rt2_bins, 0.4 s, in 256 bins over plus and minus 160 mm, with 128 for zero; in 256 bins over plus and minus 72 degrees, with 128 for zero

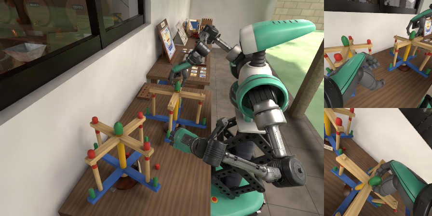R 421 60 310, 1 0 -100, 99 13 1, 29, tips 15 24 125, 24 68 125, 6 68 125, -10 41 57, -22 41 52. L 332 408 250, -1 -65 -76, -94 28 -22, 46, tips 15 -16 124, 21 -78 125, 4 -77 125, -13 -78 121, -28 -80 109. Base. Camera 316 978 774, 17 -81 -56, -98 -22 2

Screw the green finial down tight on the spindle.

0 128 127 128 128 129 210 160 128 125 128 128 131 128 128 131 128 128 128 128 128 128 128 128 128 128 128 128 128 133 128 128 128 128 128 128 128 128 128 128 128 128 128 128 128 128 128 128
